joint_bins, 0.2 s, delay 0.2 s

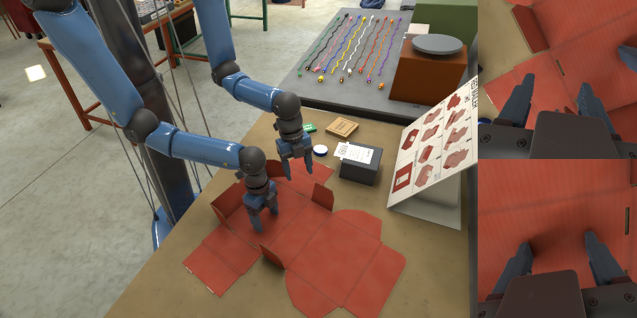R joints -25 12 73 -4 -75 24, 498 -33 17, 17 1 -98, 4 -100 0, 70. L joints -13 4 96 -2 -86 -22, 504 122 98, 25 -3 -97, -56 -82 -12, 58. Torso joints 787. Base. Camera 860 -445 763, -55 50 -67, 73 68 -9

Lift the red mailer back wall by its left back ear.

128 128 128 128 128 128 189 131 142 115 129 121 82 255 128 128 128 128
